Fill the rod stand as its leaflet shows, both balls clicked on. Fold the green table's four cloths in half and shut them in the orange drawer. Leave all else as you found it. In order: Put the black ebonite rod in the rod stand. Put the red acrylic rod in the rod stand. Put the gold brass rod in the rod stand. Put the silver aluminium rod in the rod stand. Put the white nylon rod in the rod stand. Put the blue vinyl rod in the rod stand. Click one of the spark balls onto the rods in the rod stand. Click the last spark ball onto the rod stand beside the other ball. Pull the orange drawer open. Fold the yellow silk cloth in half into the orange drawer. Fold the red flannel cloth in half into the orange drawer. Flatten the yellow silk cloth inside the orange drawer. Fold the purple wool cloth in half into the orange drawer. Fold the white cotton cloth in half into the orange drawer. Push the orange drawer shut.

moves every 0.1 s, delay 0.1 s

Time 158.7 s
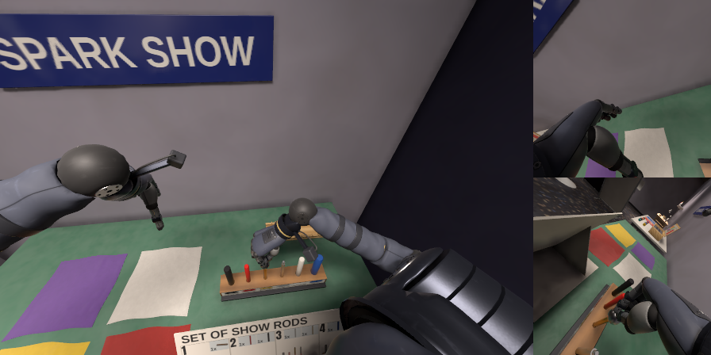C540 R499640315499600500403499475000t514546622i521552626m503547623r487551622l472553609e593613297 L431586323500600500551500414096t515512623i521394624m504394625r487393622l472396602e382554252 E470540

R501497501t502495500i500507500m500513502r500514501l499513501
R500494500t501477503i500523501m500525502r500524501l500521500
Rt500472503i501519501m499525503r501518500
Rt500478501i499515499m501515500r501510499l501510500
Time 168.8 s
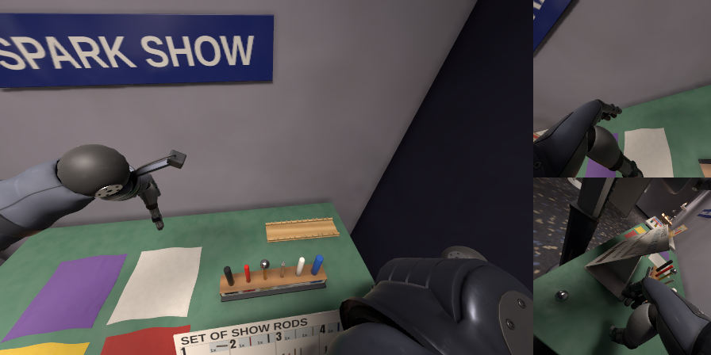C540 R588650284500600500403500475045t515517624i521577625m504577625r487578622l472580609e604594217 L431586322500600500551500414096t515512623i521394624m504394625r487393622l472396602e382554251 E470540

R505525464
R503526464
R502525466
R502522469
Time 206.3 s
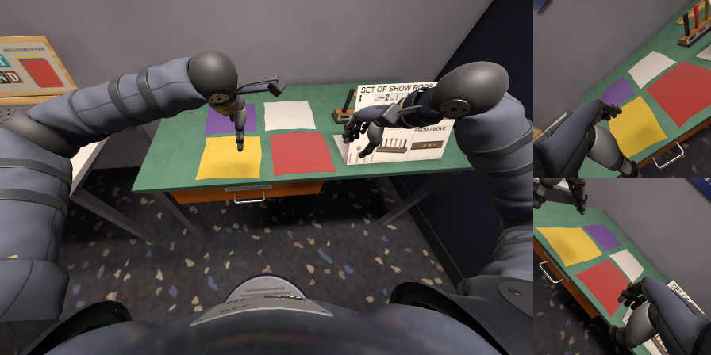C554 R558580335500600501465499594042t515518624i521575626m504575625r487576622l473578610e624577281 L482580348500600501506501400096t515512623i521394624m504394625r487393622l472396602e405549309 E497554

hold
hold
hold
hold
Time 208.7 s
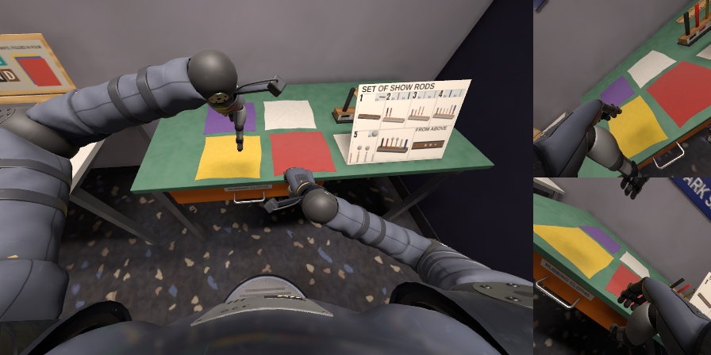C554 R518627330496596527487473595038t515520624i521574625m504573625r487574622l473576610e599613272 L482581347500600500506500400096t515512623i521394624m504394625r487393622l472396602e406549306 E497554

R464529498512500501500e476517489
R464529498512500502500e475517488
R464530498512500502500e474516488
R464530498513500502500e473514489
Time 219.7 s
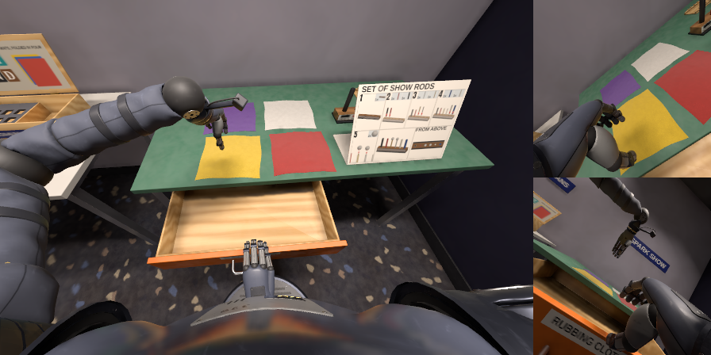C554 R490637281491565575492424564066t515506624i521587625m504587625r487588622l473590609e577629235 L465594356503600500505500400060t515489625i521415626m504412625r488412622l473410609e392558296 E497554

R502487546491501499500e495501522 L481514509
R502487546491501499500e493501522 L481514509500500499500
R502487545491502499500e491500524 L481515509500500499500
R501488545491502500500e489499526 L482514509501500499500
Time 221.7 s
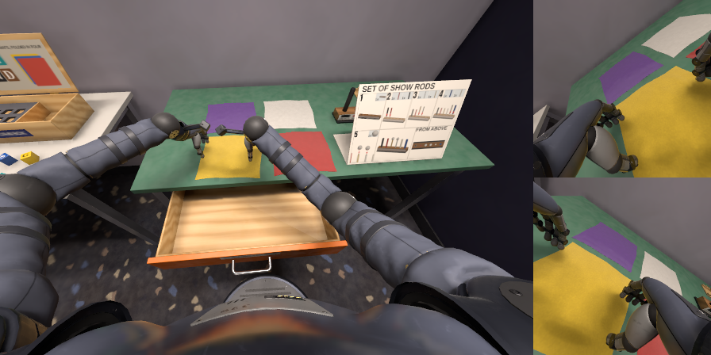C554 R484628377491600501497499600066t515506624i521587625m504587625r487588622l473590609e548604301 L437628380509600501503501400065t515493625i521413626m504413625r488412622l473410609e387571288 E497554

R500506511e502492507 L500505504
R501502504
hold
hold
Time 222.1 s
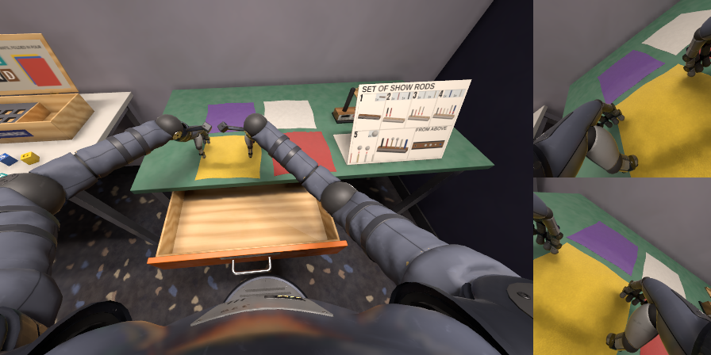C554 R484631383491600501497499600066t515506624i521587625m504587625r487588622l473590609e548600304 L436631382509600501503501400065t515493625i521413626m504413625r488412622l473410609e389572290 E497554

hold
hold
R500504500 L500503500
R500508500 L500507500
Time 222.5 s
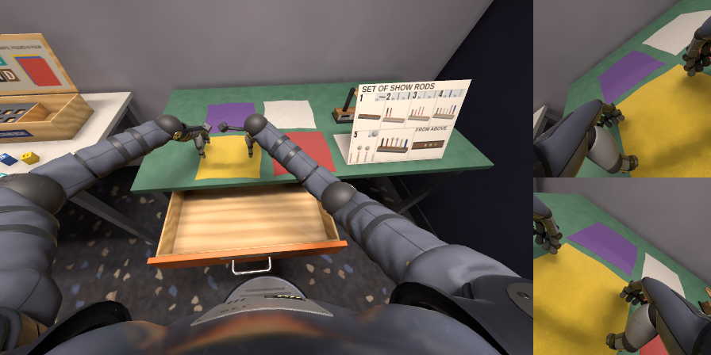C554 R484631383491600502497498600066t515506624i521587625m504587625r487588622l473590609e548600304 L436631382509600502503501400065t515493625i521413626m504413625r488412622l473410609e389572290 E497554

R500513500 L500512500
R500515501499501500500 L500514501
R500515501e500500500 L500515501
R499513500e503499501 L500513500
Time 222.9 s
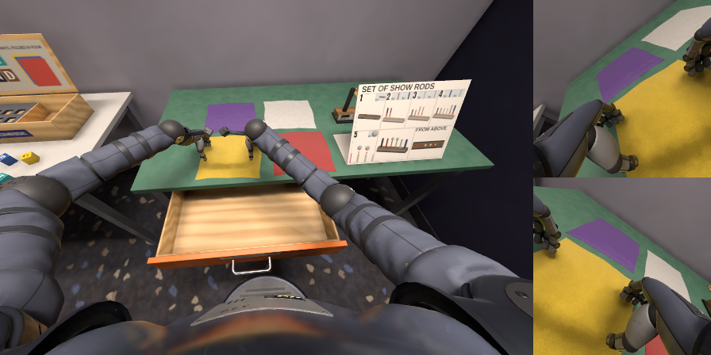C554 R484636384491600501498499600066t515506624i521587625m504587625r487588622l473590609e547601303 L436636383509600502503501400065t515493625i521413626m504413625r488412622l473410609e390574290 E497554

R500511500e504499502 L500510500
R501508500e503498502 L500507500
L500504500
hold
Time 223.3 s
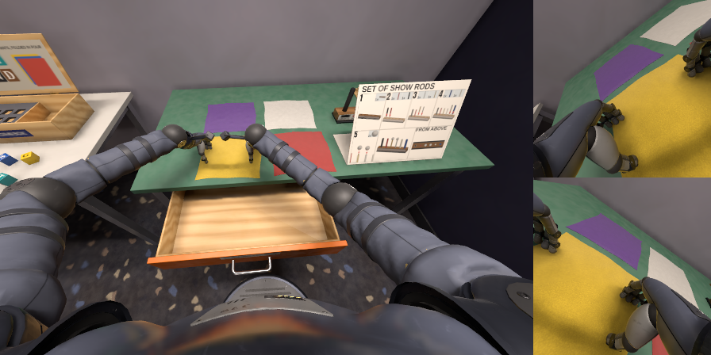C554 R484640384491600501498499600066t515506624i521587625m504587625r487588622l473590609e548600304 L436640383509600502503501400065t515493625i521413626m504413625r488412622l473410609e391576290 E497554

R500501500
hold
Rm501501501
R500501500 L500501500
R500502500 L500502500
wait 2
Rt500506500i500494500m500495500r500495500l500496500 Lt500496500i500503500m500505500r500505500l500504500
hold
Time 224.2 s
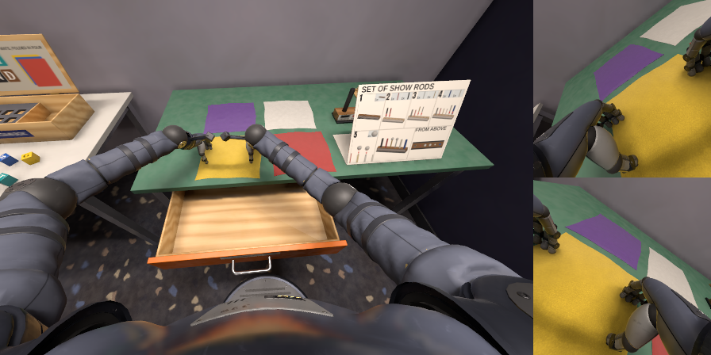C554 R484640384491600502498498600066t515506624i521587625m504587625r487588622l473590609e548600304 L436640383509600502503501400065t515493625i521413626m504413625r488412622l473410609e391576290 E497554

Ri500495500l499496500 Li500504500r500505500l500504500
Rt500505500i500495500m500495500r500495500l499495500 Lt500496500i500504500m500505500r500505500l500505500
Rt500505500i500495500r500495500l500495500 Li500504500m500505500r500505500l500505500
Rt500505500i500495500m499500500r500495500l500495500 Lt500496500i500504500m500505500r500505500l500505500
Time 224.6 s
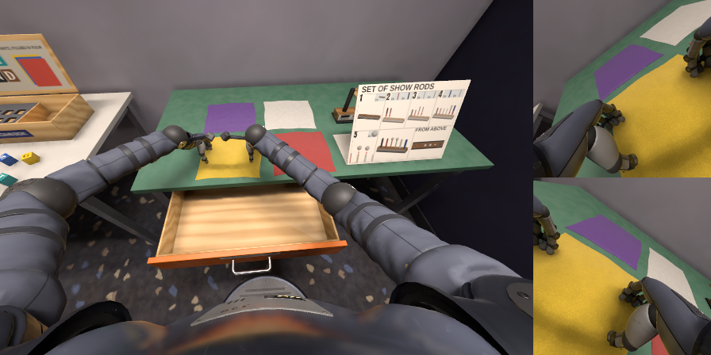C554 R484640384491600502498498600057t515511624i521580625m504585625r487582622l472584609e548600304 L436640383509600502503502400060t515491625i521417626m504416625r488419622l473416609e391576290 E497554

Rt500504500i500495500r500495500l500495500 Lt500496500i500505500m500505500r500505500l500505500
Rt500504500i500495500r500494500l500495500 Lt500496500i500505500m500505500r500505500l500505500
R500503500t500505500i500495500r500494500l500495500 Lt500496500i500506500m500505500r500505500l500505500
Ri500495500r500494500l500495500 Lt500495500i500506500m500506500r500505500l500505500
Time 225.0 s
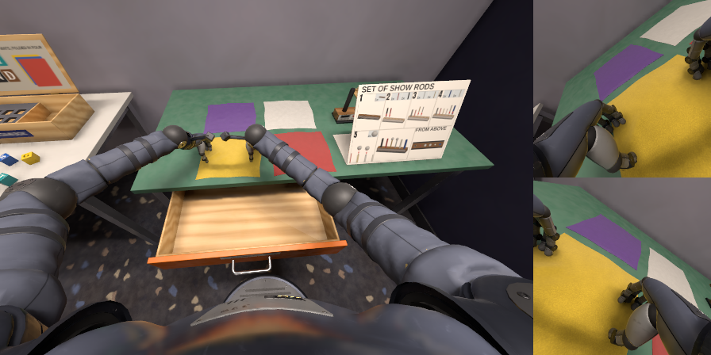C554 R484640384491600501498498600051t515514624i521573625m504586625r487575622l473577609e548600304 L436640383509600502503502400052t515488625i521423626m504419626r488425622l473423609e391576290 E497554

Rt501505500i500495500m501500500r500494500l500495500 Lt500495500i500506500r500505500l500505500
Rt501505500i500495500r500494500l500495500 Lt500495500i500506500m500506500r500505500l500505500
Rt501506500i500495500r500494500l500495500 Lt500494500i500507500m500506500r500505500l500505500
Ri500495500r500494500l500495500 Lt500494500i500507500m500506500r500505500l500505500
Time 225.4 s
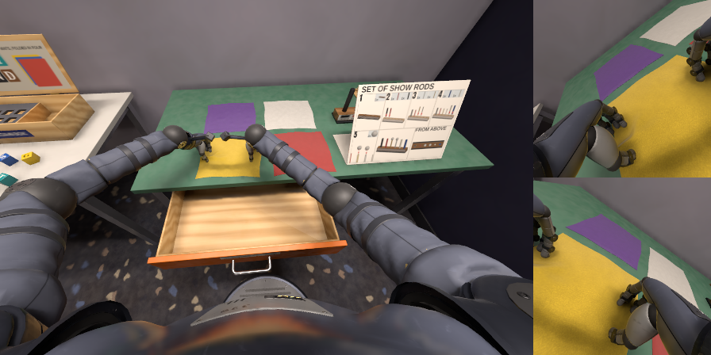C554 R484640384491600501498499600047t515515625i521567625m504586625r487567622l473570609e548600305 L436640383509600502503502400042t515484625i521431626m504423626r488432622l473429609e391576290 E497554

Rt500502500i500495500r500494500l500495500 Lt500494500i500507500m500506500r500505500l500505500
Ri500495500r500494500l500495500 Lt500494499i500507499m500507499r500505500l500505500
Ri500495500r500494500l500495500 Lt500494500i500507500m500507499r500505500l500505500
Ri500495500r500494499l500495500 Lt500495500i500506500m500507499r500505500l500505500
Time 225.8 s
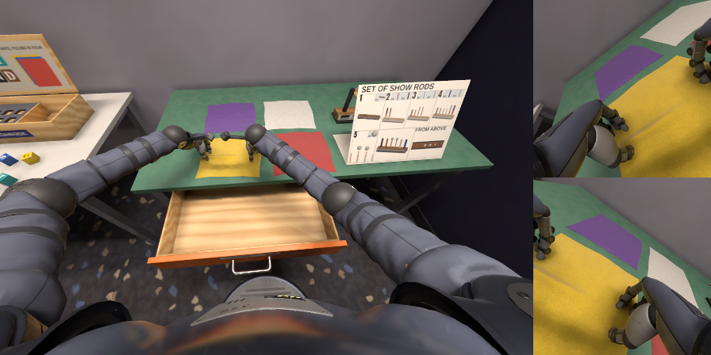C554 R484640384491600501498499600044t515515625i521561625m504586625r487559622l473564609e548600305 L436640383509600502503502400028t515476625i521440626m504427626r488438622l472436609e391576290 E497554

Ri500495500r500494499l500495500 Lt500495500i500506500m500506500r500505500l500505500
Ri500495500r500494500l500495500 Lt500494500i500507500m500506500r500505500l500505500
Ri500494500r500495500l500495500 Lt500494500i500506499m500506500r500505500l500505500
Ri500494500r500495500l500495500 Lt500494500i500506499m500507499r500505500l500505500
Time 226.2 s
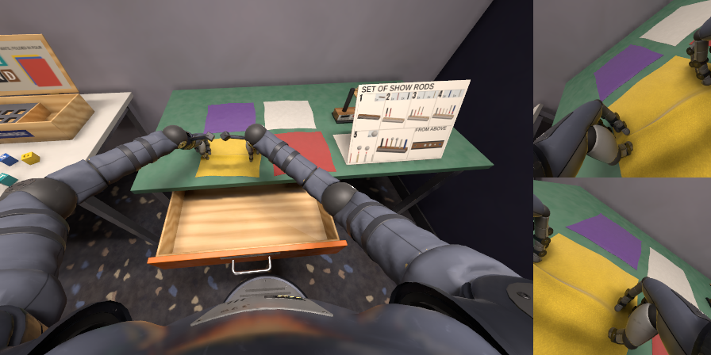C554 R484640384491600501498499600041t515515625i521555626m504586625r487552622l473558609e548600305 L436640383509600502503502400015t515470625i521447626m504432626r488444622l472442609e391576290 E497554

Ri500494499l500495500 Lt500494500m500502499r500506500l500505500
Rt501512499i499496498m500498500r500514500l499508500 Lt500494499r500506500l500506500
Rt502523496i499492497m500494500r500514500l500511500 Lt499493499
Rt503533492i498489495m500491500 Lt500492498i499504499m500502500r500498499l501498500
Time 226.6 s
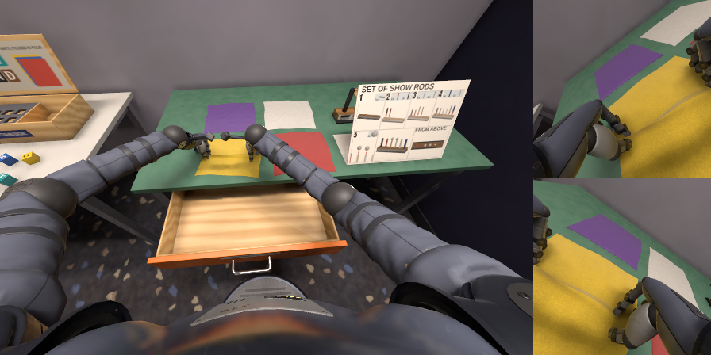C554 R484640384491600501498499600036t515515625i521547625m504586625r487551622l472554609e548600305 L436640383509600502503502400008t516466625i521450625m504436625r488451622l472449609e391576290 E497554

Rt502527491i498487494m500489499r500502500l500502500 Lt501482493i499510496m500506498
Ri499488494m500489499r500498500l500498500 Lt503472488i498516493m500509497r500498500l500498500
Rt503517494m500491499r500496500l500496500 Lt503470486i498516492m500508497
Rt503518494m500493499r500495500l500495500 Lt503470487
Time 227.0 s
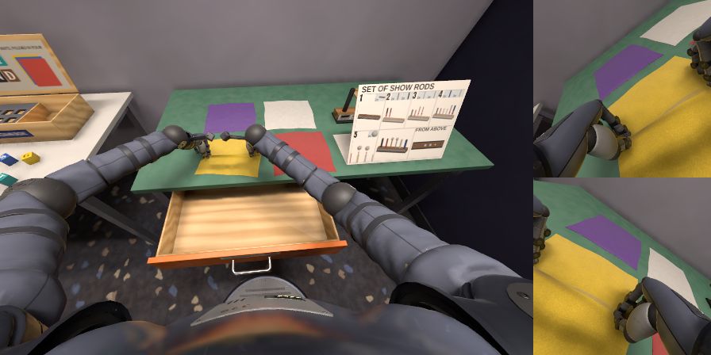C554 R484641384491600502498498600010t515537621i521545624m504578624r487560622l472562609e548600304 L436640383509600502503501400003t516464625i522452625m504440624r488450621l473448609e391576290 E497554

Rm500494500 Lr500501500l500501500
Rt503518493m500494500r500497500l500497500 Li497517492
Rt503518493r500497500l500497500
Rt503518492m500495499
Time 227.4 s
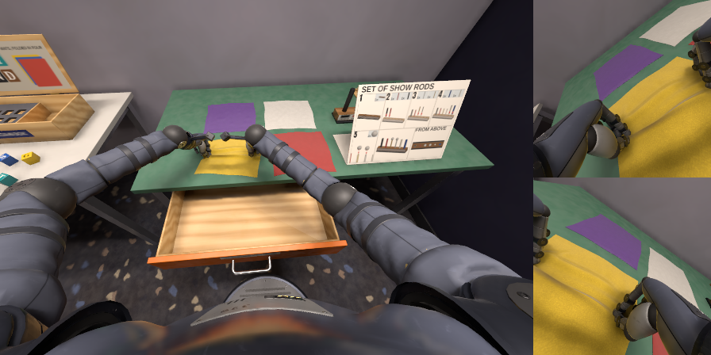C554 R484641384491600502498498600005t514539621i522545624m504573624r487555622l472557609e548600304 L436640383509600502503502400000t514459623i522450626m504443623r488451622l472449609e391576290 E497554

Rt504519492r500498500l500498500
Rm500496499r500498500
Rl500499500
Rl500499500
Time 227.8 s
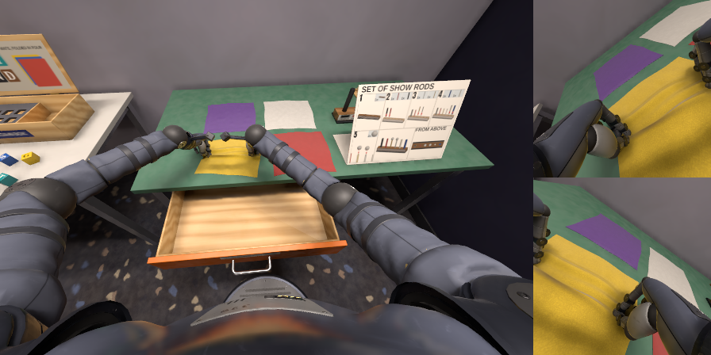C554 R484641384491600501498498600000t513542621i522545624m504569624r487553622l472555610e548600304 L436640383509600502503502400000t514459623i522450626m504443623r488451622l472449609e391576290 E497554

Rt505517493m500498500l500499500
Rr501498500l500499500
Rm500498500l500499500
Rr500498500l500499500
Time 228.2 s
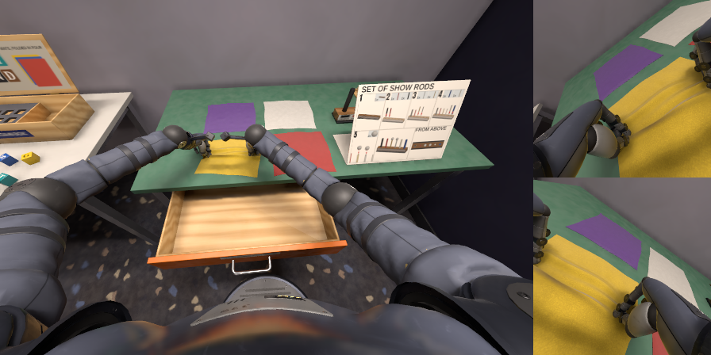C554 R484641384491600501498499600000t511548619i521543623m504567624r488552622l473553610e548600304 L436640383509600502503502400000t514459623i522450626m504443623r488451622l472449609e391576290 E497554

Rm500498500l500499500
Rt503493505i500503501m500498501r500495499l500496500
hold
Rt504496504m500498501
Rt504500502m500497501
Rt504500502
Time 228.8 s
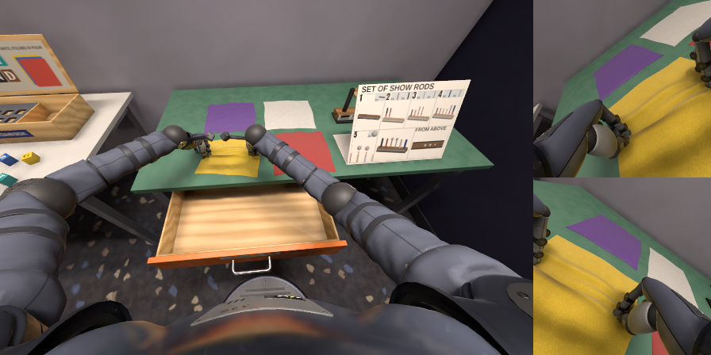C554 R484641384491600501498498600000t511545622i522546624m504566625r487547621l473549610e548600305 L436640383509600502503502400000t514459623i522450626m504443623r488451622l472449609e391576290 E497554

Rt504501502m500501501
hold
Rt505505498i499497499m500497499r500505500l500505500
Rt506517493i498489496m500492498r500503500l500503500
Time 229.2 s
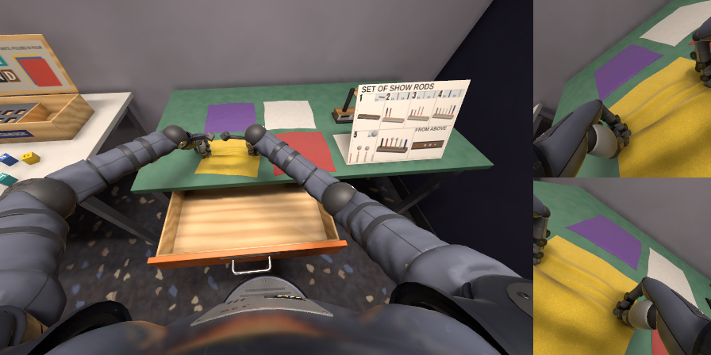C554 R484640384491600502498498600000t511547624i522548625m504567625r488547621l473549610e548600305 L436640383509600502503502400000t514459623i522450626m504443623r488451622l472449609e391576290 E497554

Rt507526487i497484492m500489497
Ri497485493
Rt507522489
hold
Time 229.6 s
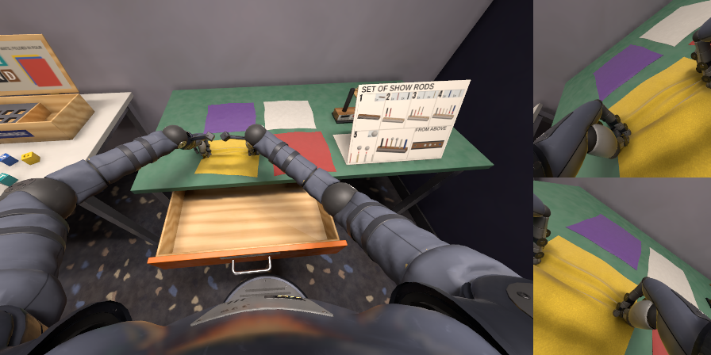C554 R484640384491600501498498600000t511552622i521545624m504564625r488550621l473552610e548600305 L436640383509600502503502400000t514459623i522450626m504443623r488451622l472449609e391576290 E497554

hold
R500497500 L499497501
R500491500 L499491501
R500484501 L499484501
R501478501 L499479500e495488500
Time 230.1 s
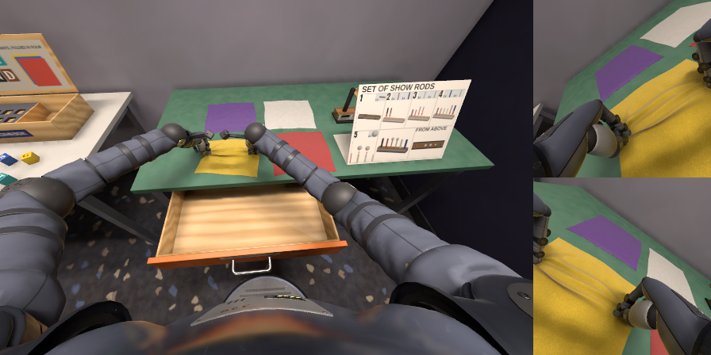C554 R484638384491600501498499600000t511552622i521545624m504564625r488550621l473552610e549600304 L436638382509600501503501400000t513456623i522450626m504443623r488451622l472449609e391575290 E497554

R501477500 L500478499
R501481499 L500480499
R500485500 L499485500
R500489500 L500489501
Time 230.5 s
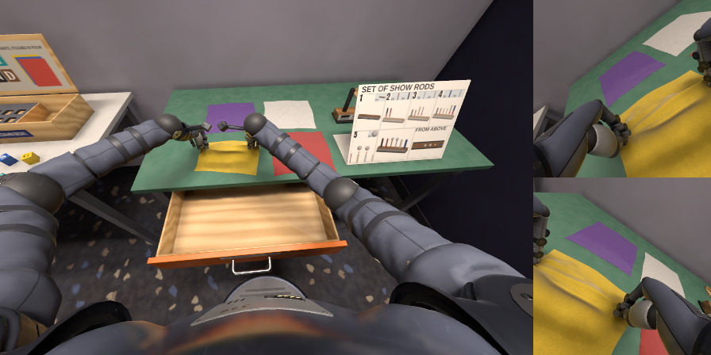C554 R484630384491600501498499600000t511552622i521545624m504564625r488550621l473552610e549598306 L436629383509600502503502400000t513456623i522450626m504443623r488451622l472449609e389571290 E497554

R500494500 L500494500
R500498500
hold
hold
hold
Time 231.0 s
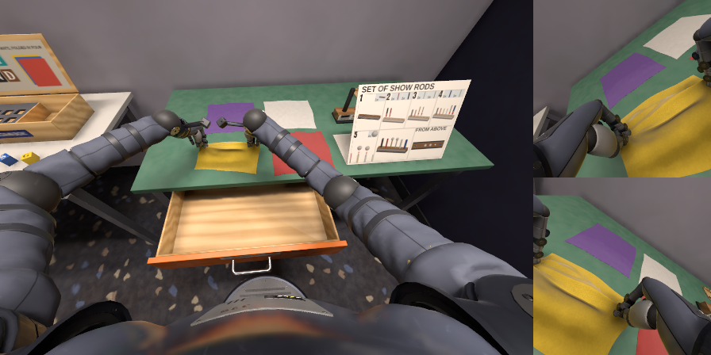C554 R484627384491600501498499600000t511552622i521545624m504564625r488550621l473552610e549596307 L436627382509600502503501400000t513456623i522450626m504443623r488451622l472449609e388570290 E497554

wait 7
R500492499 L500492499
R500483498500499500500 L499482497
R500474496 L498473495
R499470494499499500500 L498471492499499500500
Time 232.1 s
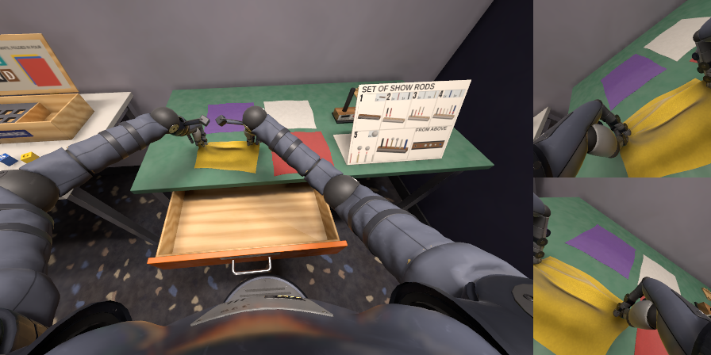C554 R483624383491600501497499600000t511552622i521545624m504564625r488550621l473552610e549596307 L436624382509600502503501400000t513456623i522450626m504443623r488451622l472449609e387569289 E497554

R498471488499499500500 L497472486
R497475481 L496476479499499500500
R496482475500499500500e505501500 L495483472499499500500e483489484
R495487471500498500500 L495488469499499500500e483489482
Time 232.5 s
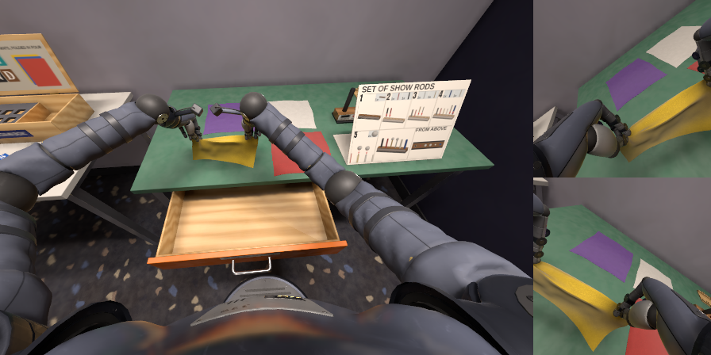C554 R483612378491600500496500600000t511552622i521545624m504564625r488550621l473552610e549594309 L435612376509600501504501400000t513456623i522450626m504443623r488451622l472449609e383564286 E497554

R496492471 L495493470
R496494474 L496494473500499500500
R496495479499499500500e504500500 L497495478
R497496484e508494505 L497496484
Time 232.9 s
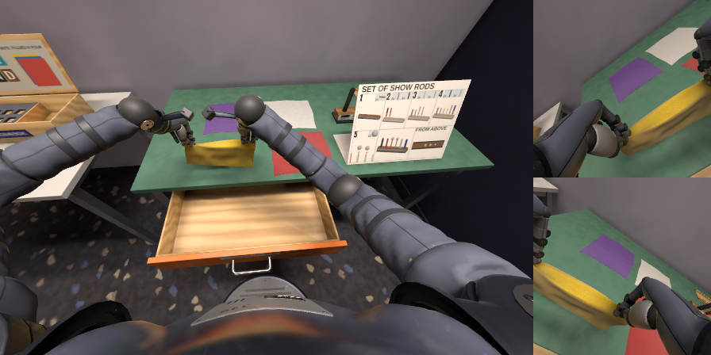C554 R481608367491600500494499600000t511552622i521545624m504563625r488550621l473552610e551596308 L433608364509600501506501400000t513456623i522450626m504443623r488451622l472449609e376561278 E497554

R499498492e506494504 L498498491
hold
R501500500
hold
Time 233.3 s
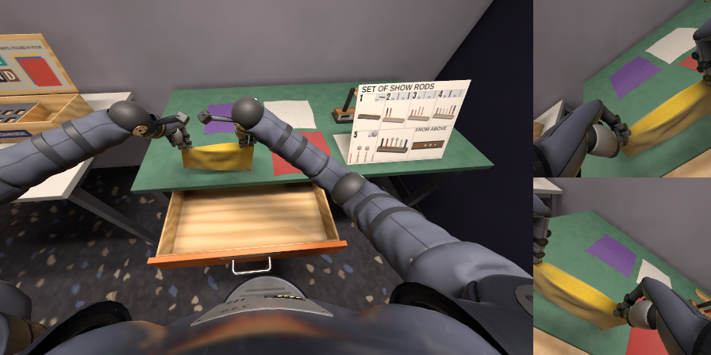C554 R480607362491600500493500600000t511552622i521545624m504563625r488550621l473552610e553594309 L432607359509600501506501400000t513456623i522450626m504443623r488451622l472449609e374560275 E497554

hold
hold
hold
hold
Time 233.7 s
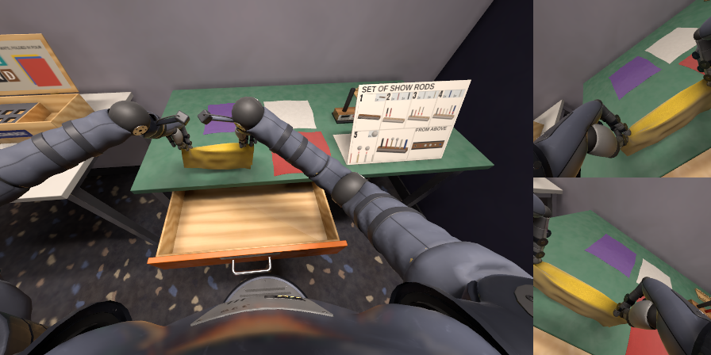C554 R480607362491600500493500600000t511552622i521545624m504563625r488550621l473552610e553594309 L432607359509600501506500400000t513456623i522450626m504443623r488451622l472449609e374560275 E497554

hold
hold
hold
hold
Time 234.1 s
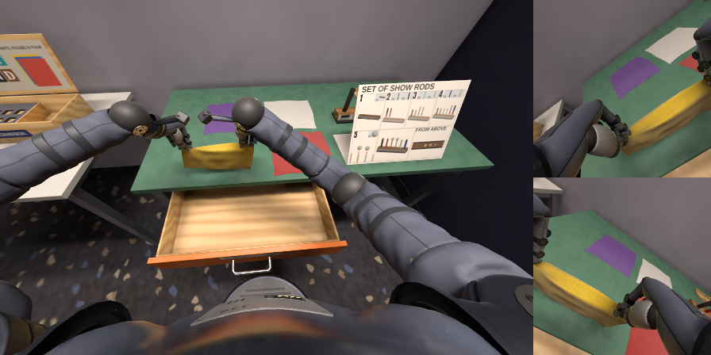C554 R480607362491600500493500600000t511553622i521545624m504563625r488550621l473552610e553594309 L432607359509600501506500400000t513456623i522450626m504443623r488451622l472449609e374560275 E497554

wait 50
R499500490e504498502 L499501490500499500500
R497501480e509496503 L497502479
R495502470500499500500e511494504 L495502469
R494502463e511492505 L495502463500499500500
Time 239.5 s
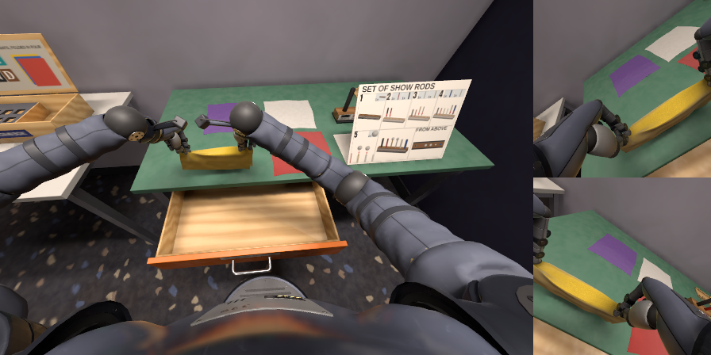C554 R479607357490600500493500600000t511553622i521545624m504563625r488550621l473552610e555594309 L432608354509600501507500400000t513456623i522450626m504443623r488451622l472449609e372560272 E497554

R495503461500499499500e510490506 L495503460
R495505462e508489507 L495504461
R496509462e507489506 L495508462
R497513463499499500500e504497502 L496513463499499500500
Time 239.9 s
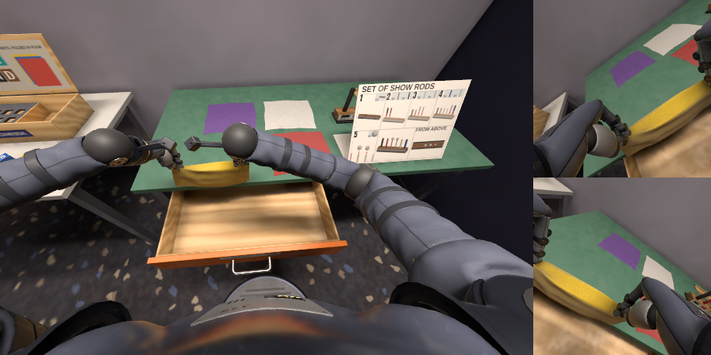C554 R477609341491600500492499600000t511553621i521545624m504563625r488550621l473552610e559590312 L429609337509600501508501400000t513456623i522450626m504443623r488451622l472449609e367558259 E497554

R498517465e501507496 L498517464
R499521467 L499521466
R500522468 L499522468
R500523468 L499524468
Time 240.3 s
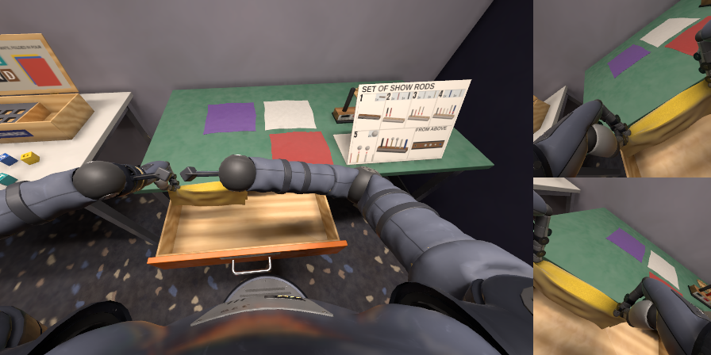C554 R476617326491600500491499600000t511553621i521545624m504563625r488550621l473552610e560592311 L429617322509600501509500400000t513456623i522450626m504443623r488451622l472449609e364557248 E497554

R500524469 L500524469
R501526470 L501525469
R502526471e501515489 L502526470
R503526472e502514489 L503527471
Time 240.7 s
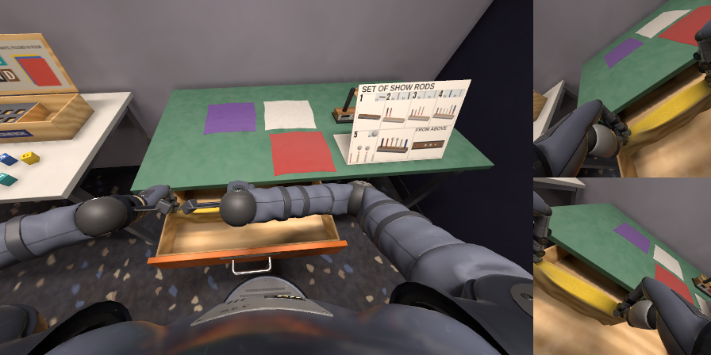C554 R476628313491600499491500600000t511553621i521545624m504563625r488550621l473552610e560599305 L429627309509600501509500400000t513456623i522450626m504443623r488451622l472449609e363556240 E497554

R503527472e502514487 L503528472
R503528473e502515486 L502528473
R502528477499500500500e502514487 L502528476499501500500
R502528481498500500500e504517484 L501528481498501500500
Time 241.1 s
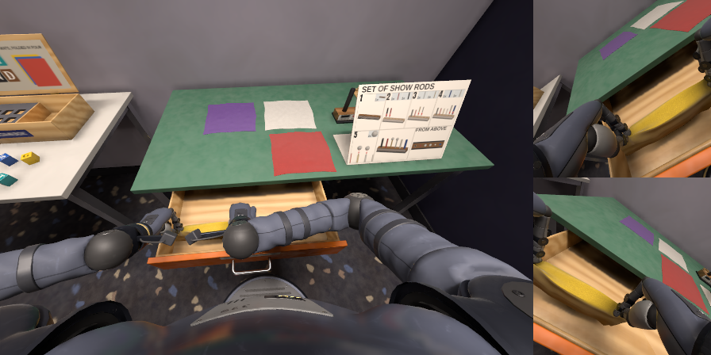C554 R478640301491600499491500600000t511553621i521545624m504563625r488550621l473552610e560606300 L430639297509600501509500400000t513456623i522450626m504443623r488451622l472449609e362557237 E497554

R501524488498500500500e504514485 L501524487498500500500
R501518493498500500500 L501518492498500500500
R501509497 L500510497
hold
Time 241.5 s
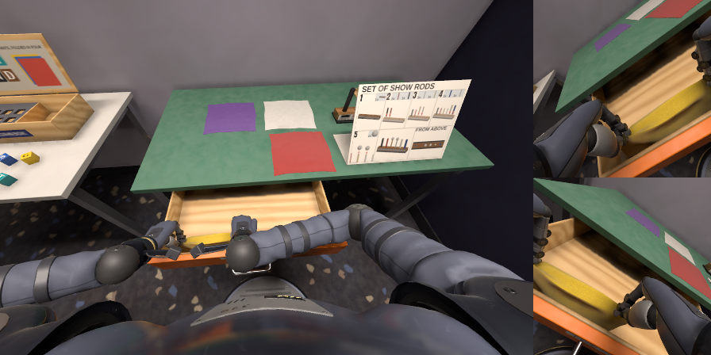C554 R478649296491600497491503600000t511553621i521545624m504563625r488550621l473552610e562611294 L430649292509600498508497400000t513456623i522450626m504443623r488451622l472449609e363561238 E497554

R500500500
hold
hold
hold
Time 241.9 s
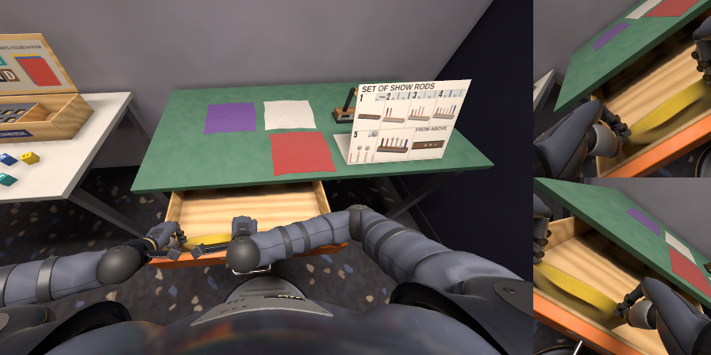C554 R478649296491600497491503600000t511553621i521545624m504563625r488550621l473552610e562611294 L430649292509600498508497400000t513456623i522450626m504443623r488451622l472449609e363561238 E497554

hold
hold
hold
hold
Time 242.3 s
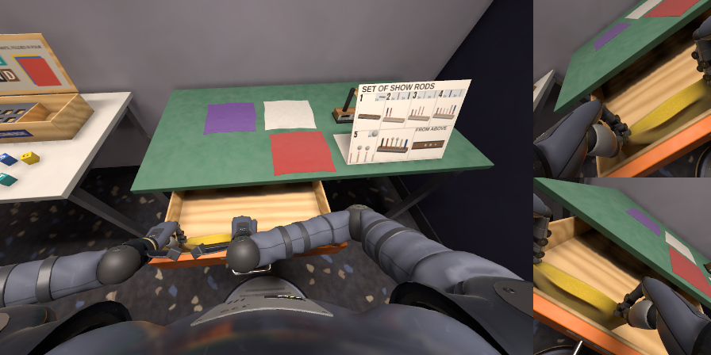C554 R478649296491600497491503600000t511553621i521545624m504563625r488550621l473552610e562611294 L430649292509600498508497400000t513456623i522450626m504443623r488451622l472449609e363561238 E497554

hold
hold
hold
hold
